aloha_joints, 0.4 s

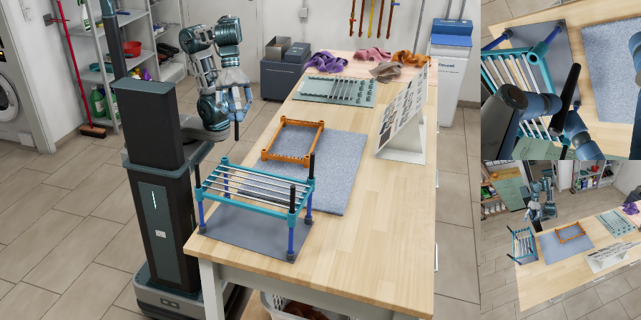R joints 92 24 -28 109 49 72 -106, -161 -341 1174, -36 -21 -91, 50 -87 0, 7, tips 0 -12 155, 97 0 156, 0 14 156, -97 0 156. Torso joints 574. Base. Camera -1307 -818 1812, 78 32 -55, 35 -93 -4
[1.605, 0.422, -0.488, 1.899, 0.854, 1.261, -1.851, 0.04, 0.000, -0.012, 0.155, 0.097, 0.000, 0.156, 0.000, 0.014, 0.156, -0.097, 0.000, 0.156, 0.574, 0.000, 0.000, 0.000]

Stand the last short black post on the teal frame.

[1.689, 0.395, -0.500, 1.906, 0.791, 1.270, -1.844, 0.00, 0.000, 0.011, 0.140, 0.097, 0.000, 0.156, 0.000, -0.025, 0.125, -0.097, 0.000, 0.156, 0.574, 0.000, 0.000, 0.000]
